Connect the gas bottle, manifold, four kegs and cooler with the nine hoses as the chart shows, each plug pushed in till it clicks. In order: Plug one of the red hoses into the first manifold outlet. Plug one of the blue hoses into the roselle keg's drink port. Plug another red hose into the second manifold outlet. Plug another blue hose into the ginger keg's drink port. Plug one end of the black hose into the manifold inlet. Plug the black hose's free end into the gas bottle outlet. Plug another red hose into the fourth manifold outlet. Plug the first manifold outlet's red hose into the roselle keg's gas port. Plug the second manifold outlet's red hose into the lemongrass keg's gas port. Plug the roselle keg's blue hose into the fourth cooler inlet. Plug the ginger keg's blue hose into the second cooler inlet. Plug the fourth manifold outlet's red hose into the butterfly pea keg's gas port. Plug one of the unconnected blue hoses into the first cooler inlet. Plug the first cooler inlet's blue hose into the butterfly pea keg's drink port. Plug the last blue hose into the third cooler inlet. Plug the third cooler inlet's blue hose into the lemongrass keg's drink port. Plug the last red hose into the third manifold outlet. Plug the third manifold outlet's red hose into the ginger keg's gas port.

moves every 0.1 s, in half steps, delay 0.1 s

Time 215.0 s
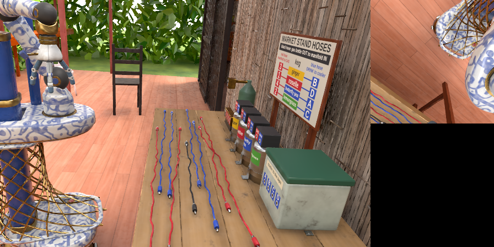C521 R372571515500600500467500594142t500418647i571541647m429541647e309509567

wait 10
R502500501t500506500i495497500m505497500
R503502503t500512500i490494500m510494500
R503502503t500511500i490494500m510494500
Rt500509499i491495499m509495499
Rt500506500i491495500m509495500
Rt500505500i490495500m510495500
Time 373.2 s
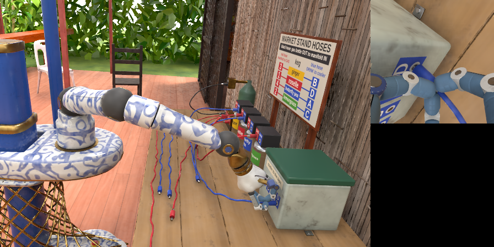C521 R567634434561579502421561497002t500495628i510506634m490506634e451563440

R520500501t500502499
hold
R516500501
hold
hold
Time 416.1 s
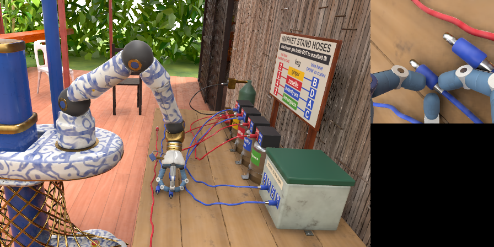C521 R491650465500579439499561579016t500484633i514507633m486508632e459533472

Rm504498500
Rm504498500
Rm504498500
Rt500502499i497499499m502499499
Rt500506497i493497496m505497495
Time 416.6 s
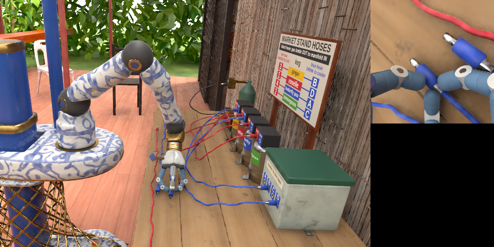C521 R491650465500579439499561579013t500483633i514507633m491505633e459533472

Rt500508495i489494493m509495492
Rt500506497i491495494m508496494
R500502500t500503499
R500502500i491496494m509497493
Ri490496493m510496492
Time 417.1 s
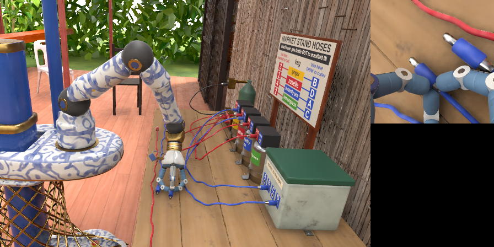C521 R491650465500579439499561579008t500488629i513506632m491504632e459533473

R500504500t500502500i489496493m511496492
Rt500503500i488496492m512496491
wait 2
R500490502
R500476506
R500458508
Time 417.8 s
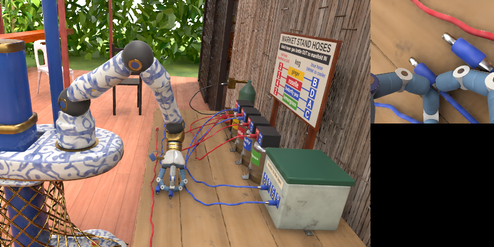C521 R491650465500579439499561579008t500488630i513506632m491504632e459533473

R500444510500498500500t500506497i488494492m512495491
R510432510500480500500e456452507
R522430507498460500500e446446506
R546446499498448500500m512495491e454460501
R570466492500440500500i488495492e466478493
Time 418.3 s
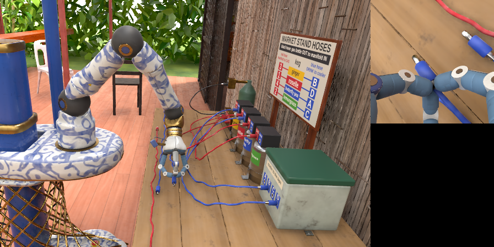C521 R493635468509579439488562578004t500492629i512505632m491503632e449522475

R578480488500438500500e476488485
R578484488500438500500e477492479
R576486488500438498500m513495491
R576486488500436498500
R574484486500436498500
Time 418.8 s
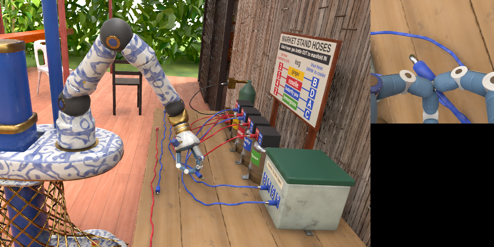C521 R514629465538579452449561560003t500492628i511504632m491503633e442518471

R574484486502438498500
R578486486502436498500
R580488486502436498500
R576494486500444498500e515526474
R576498488500450496500e516548445
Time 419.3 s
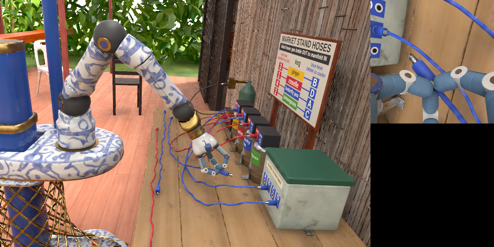C521 R534626463557580481424560523003t500492628i511504632m491503633e440520465

R574504488502460496500e511574418
R570512486502472498500
R558522492502482498500
R544524499
R526520499
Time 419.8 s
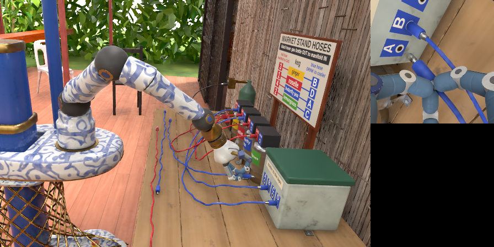C521 R552628461561580501420561498003t500492628i511504632m491503633e445537449

hold
hold
R500500500
hold
R506504504
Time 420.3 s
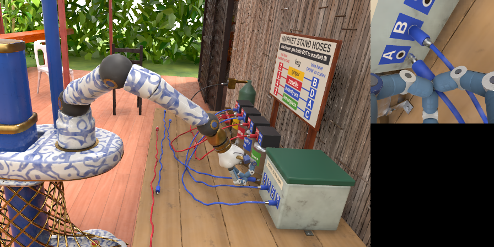C521 R556631461561579502421561498003t500492628i511504632m491502633e448541449

R514508514
R521510519
R521510519
R514508514
R512506510
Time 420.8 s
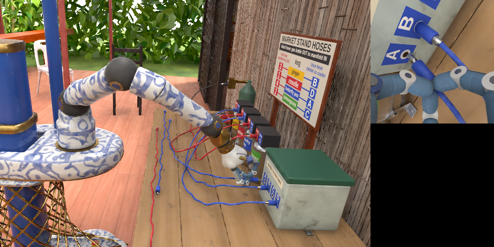C521 R559633465561579502421561498003t500492628i511504632m491502633e451543451

R510506506
R508506504
R506504504t500504499i488496491
R504504502i488496492
R504502500
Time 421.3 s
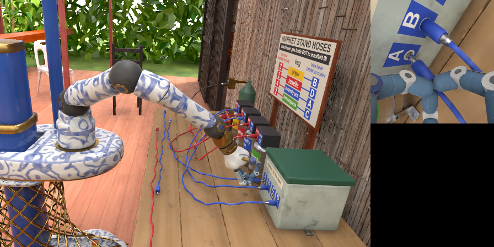C521 R562635466561579502421561498003t500492629i511504632m491502633e454545452

R504500496m513495490
R502498494i487495491m514495490
R502500490
R504500490
Rm514494490
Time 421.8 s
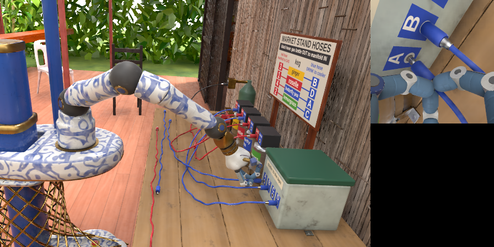C521 R562635466561579502421561498002t500493629i510504633m491503633e454546451

Rt500503499
hold
hold
R506496500
R512494500
R516496500
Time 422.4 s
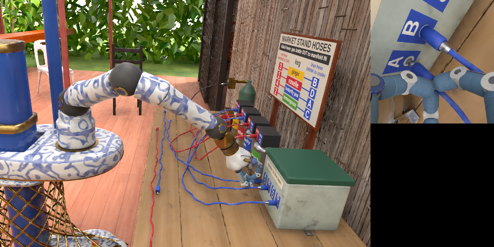C521 R563635465561579502421561498002t500494629i510504633m491504634e454547451

R520498499t500503499
R520500499
R520498499i487494490
R522500499m515492489
R524500499t500502499
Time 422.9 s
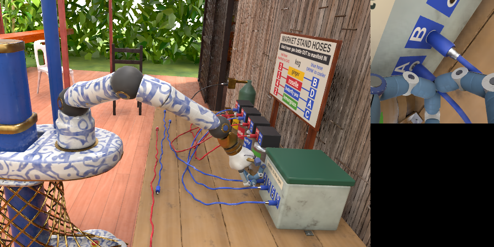C521 R566634465561579502421561498002t500495628i510507633m491506634e456550451

R524500499i487492490
R518500499
hold
hold
R508500498t500499500i489492491m513491490
R498500498t500492503i498497495m504497495
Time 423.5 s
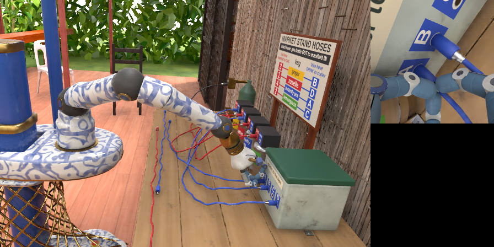C521 R567634465561579502421561498002t500496628i510507633m491507634e456551451

R496500498t500483506i507503499m493503499
R494500498t500482505i511506500m489507499
R494500498t500483504i512508501m488508500
R492500498t500492500i511507501m493505500
R492498498i509507501m497502500
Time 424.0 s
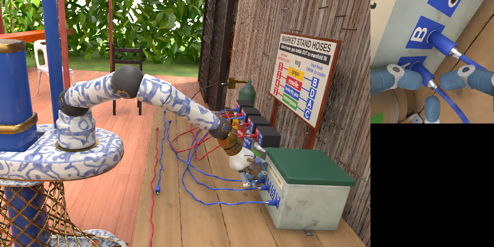C521 R565634465562579502421562498026t500478632i517509631m480512632e455549451

R492498498t500496501i508506502
R492494498t500497501i507506502
R492488496t500499501i506505503
R488472498t500502500
R484456500i503502502
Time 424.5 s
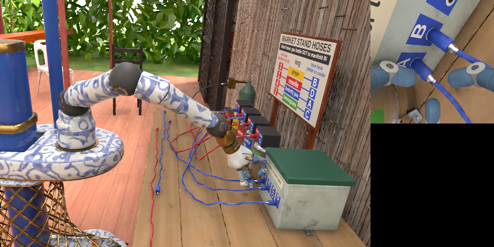C521 R563632465562579502421562498036t500473633i524515632m479513632e454547451

R476440513500496500500i499499500
R467432523500494500500i496497499
R455424539500488500500i495496499
R446420556500482502500t500502500i498498499m502498500
R438420568500478502500t500503500i495497500m503498500
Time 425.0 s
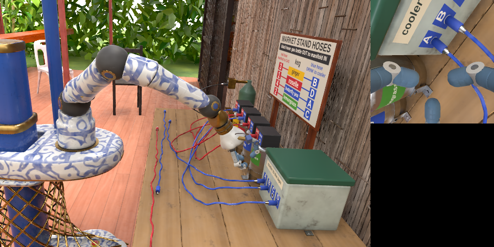C521 R555615471562579505422562493033t500476633i522513633m479512632e445535451

R436422580500476502500t500501499i497498499m503498499
R443436596500474500500t500501500i498499500m501499500
R455456609502474502500t500500499i498499499m502499499
R468478623502472502500t500504498i494497497m506497497
R476498629502470502500t500500499i499499500m501500500
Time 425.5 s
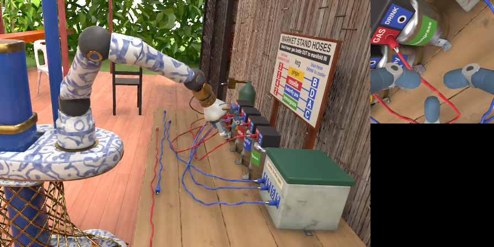C521 R540599495559579518425562476027t500478632i519511632m482510632e433524453

R474512629500470500500t500503499i496497498m504498498
R466520625500470500500t500499502i502501502m497502502
R456526621502468500500
R450532616502468502500
R449532614502470500500
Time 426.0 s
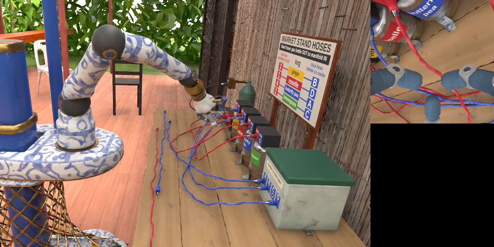C521 R531604529552579533434561456024t500479633i517510632m483510632e440523460

R448532616500470500500
R447532614500468500500
R447534614500468502500
R449534614502470502500
R448532616502470500500
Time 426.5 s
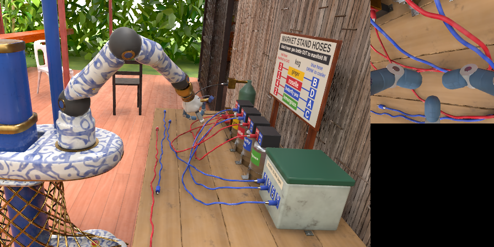C521 R517613559540579546449561440025t500479633i518510633m482511632e449524471

R448532616500468500500
R448532616500470500500
R447534614500472500500
R446532616502472500500
R448530616502472500500
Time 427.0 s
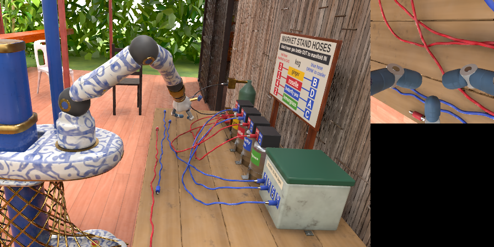C521 R502622593524579556469561427025t500479633i518510633m482511632e464532492

R450532616500474500500
R450532616500474500500
R449532612502476500500
R453532603502480498500
R459532593502482498500
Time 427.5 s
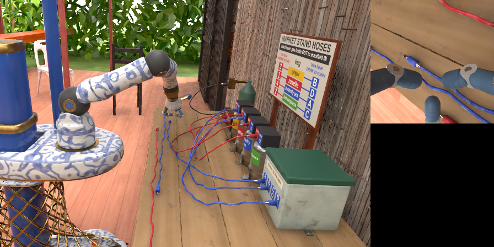C521 R489631621512579560484561422025t500479633i518510633m482511632e471543509

R468538575502486500500
R480544553500490500500
R489544528
R496538512
R500522502502500500500
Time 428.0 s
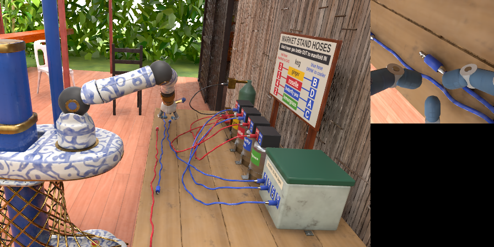C521 R482642636506580560492561421025t500479633i518510633m482511632e473556526

R502506500
hold
hold
R503502518500498500500t500498500i502501500m498501500
R505506536500494500500
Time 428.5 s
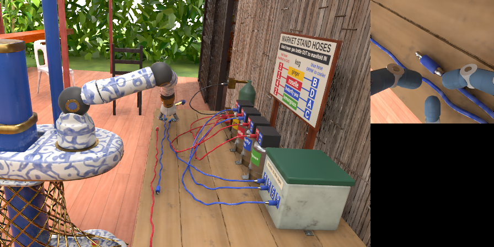C521 R483643637506579561493561421026t500479633i518510633m482511632e474558527

R505514548500492500500
R507518544502494498500
R503522530502496498500
R504522514
R514514504
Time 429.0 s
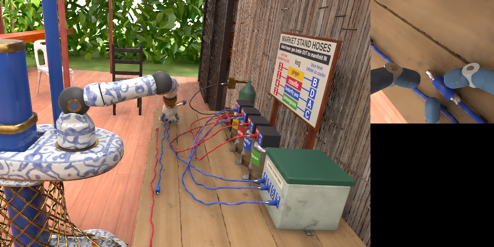C521 R484648646503579561497561421029t500477633i520511633m480512632e474567533

R524506499500500500500
R530500497
R528500497
R520504499
R508510500
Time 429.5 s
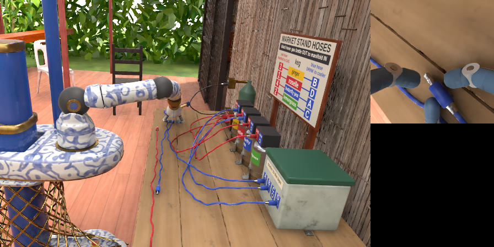C521 R490649646502579561497561421030t500477633i520511633m480511632e475573533

R500510500
R500510500
Rm501502501
R500508502
Rm501504502
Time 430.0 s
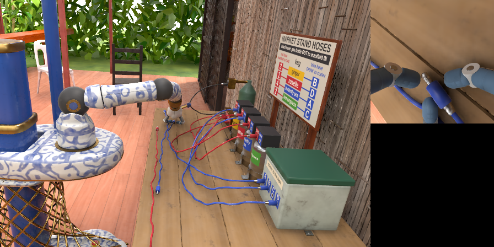C521 R490650646502579561497561421029t500477633i520511633m480509631e475573532

hold
R500506500502502498500
R493506480502516498500m500505503
R487508462500528498500t500503500i497499500m502503502
R489508466500520498500t500505500i495498500m504501502
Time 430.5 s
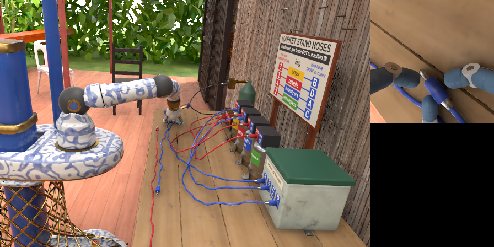C521 R489651643507579561491562422027t500477633i520511633m482507632e475570532

Rt500505500m504501501
Rt500504500i496497500m505501501
Rt500504500i495498500m506502501
R502506498t500504500i495498500
Rt500505500i495497500m506502501
